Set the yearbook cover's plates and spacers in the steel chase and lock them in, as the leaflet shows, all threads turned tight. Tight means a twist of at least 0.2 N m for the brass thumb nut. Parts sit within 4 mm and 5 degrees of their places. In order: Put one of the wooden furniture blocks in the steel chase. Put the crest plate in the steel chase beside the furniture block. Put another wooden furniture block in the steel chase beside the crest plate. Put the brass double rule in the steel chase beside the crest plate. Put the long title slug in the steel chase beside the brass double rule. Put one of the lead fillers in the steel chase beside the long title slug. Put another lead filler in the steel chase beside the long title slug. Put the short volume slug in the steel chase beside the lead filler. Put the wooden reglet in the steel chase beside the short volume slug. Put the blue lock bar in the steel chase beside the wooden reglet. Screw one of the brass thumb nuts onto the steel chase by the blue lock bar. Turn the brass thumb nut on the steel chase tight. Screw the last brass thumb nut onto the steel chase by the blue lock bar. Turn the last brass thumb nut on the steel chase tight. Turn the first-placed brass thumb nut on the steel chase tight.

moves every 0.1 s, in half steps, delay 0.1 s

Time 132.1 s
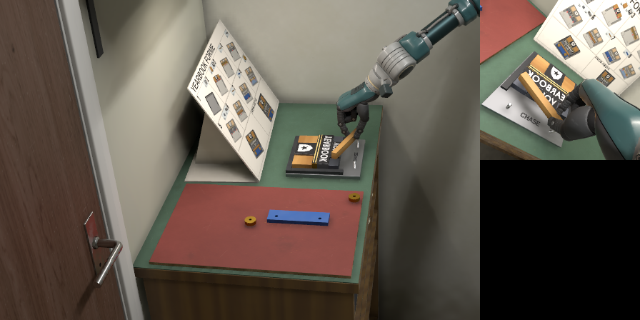C532 R551760689500600501403500523000t521536624i516558625m506545562r490543556l478542551e646672706

Rt498519493
R500498497500504500500t498519493i504479491
hold
R501500499i504480492
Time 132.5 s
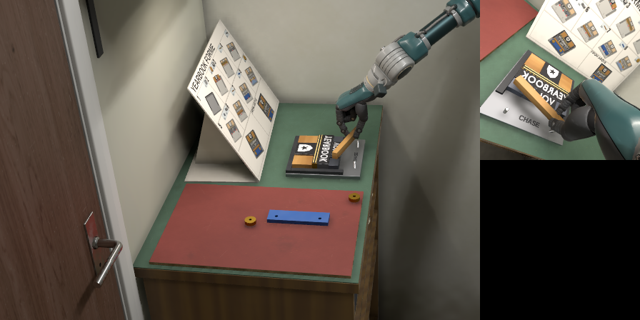C532 R551760689501600500404500528000t518536625i516558625m506545562r490543556l478542551e645673706

Rt499518493i503481492
Rt500516495i501483493
Rt503514495i500484493
Rt503513496i502486495
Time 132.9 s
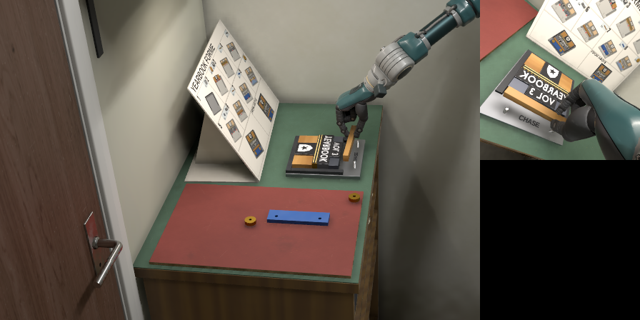C532 R551760690501600500404500528001t515535625i517558625m506545562r490543556l478542551e645673706

hold
Rt502513496i502488495
Rt502512496
Ri502488496
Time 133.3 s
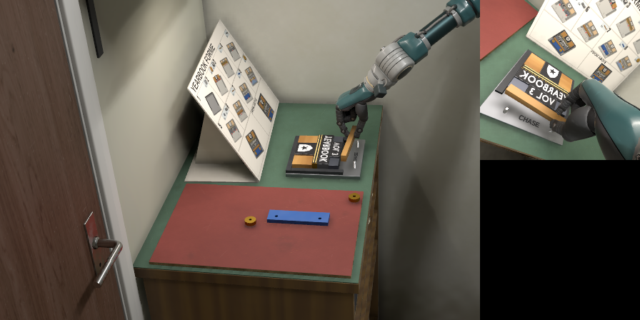C532 R551760690501600501404500528001t516535625i516558625m506545562r490543556l478542551e645673706

R501502499496500499500
R500506500494500497500
R500504500496500499500
hold
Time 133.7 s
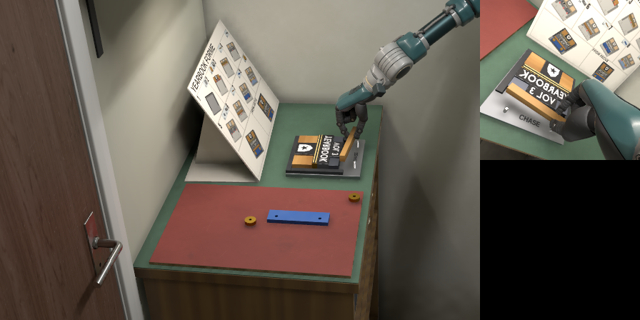C532 R551761690502600497404502528001t516535625i516558625m506545562r490543556l478542551e645673706

hold
hold
Rt501511497i502488496
hold
R503500497
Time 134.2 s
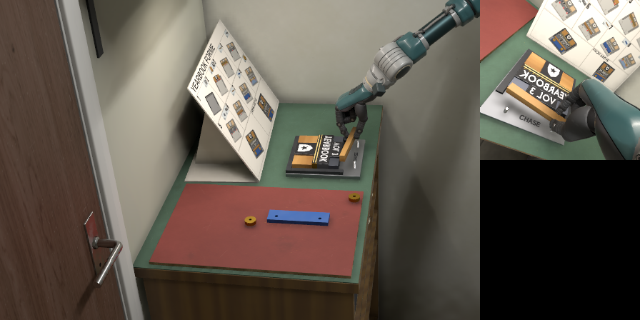C532 R551761690502600497404502528001t516535625i516558625m506545562r490543556l478542551e645673706

hold
hold
hold
R501510499
R501520499
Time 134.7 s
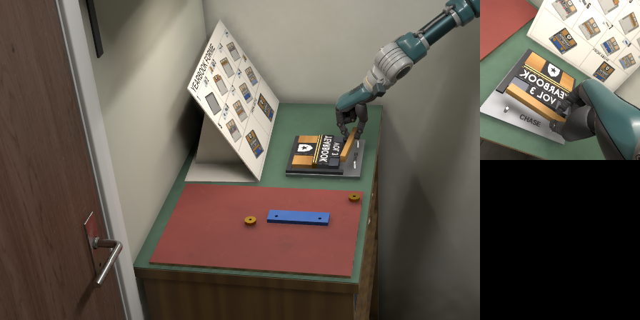C532 R551761690502600497404502528001t516535625i516558625m506545562r490543556l478542551e644673706

R503526497t500512496i502489496
R503522497
R501516499
R500510497
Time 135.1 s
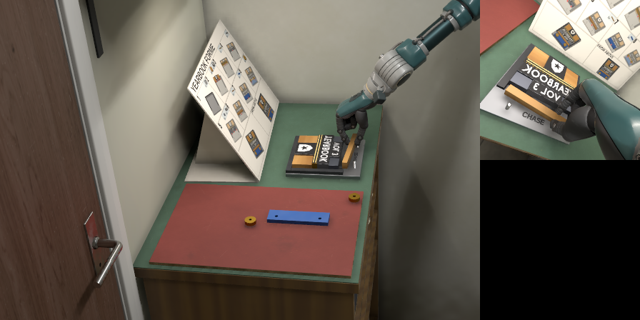C532 R551766690502600497404502528001t516535625i516558625m506545562r490543556l478542551e642674707

R500506494
R500504489
hold
hold
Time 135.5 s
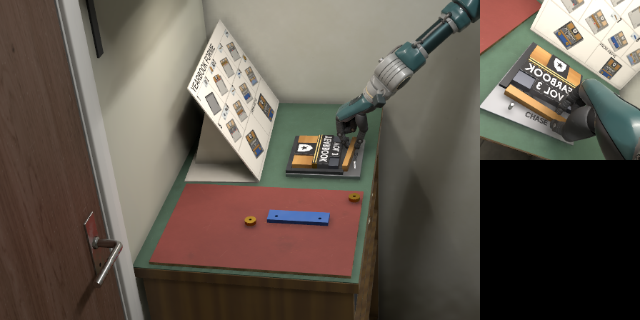C532 R551768689502600497404502528001t515535625i516558625m506545562r490543556l478542551e641675707

hold
Rt501506498i501494498
R501500499t500499500i500499500
Ri500501500
R501498499t500499500i500502500
R503498497503498508500t500499500i500503500
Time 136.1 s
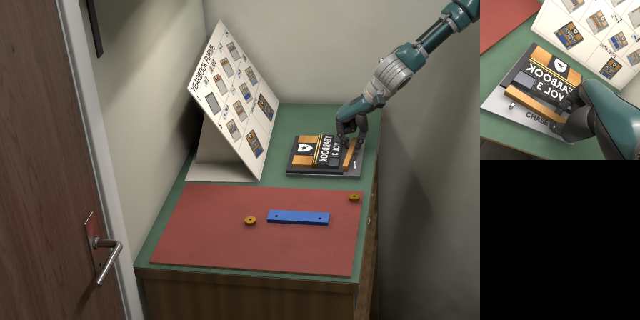C532 R551768689502600497404502528004t515533625i516558625m506545562r490543556l478542551e641674707

R504496496508496518500t500498500i499504500
R507496493509496525500t500497500i499505500
R510496493509496528500m500499503r500499502l500499502e530508495
R508496491508494527500m500499504r500497504l500499503
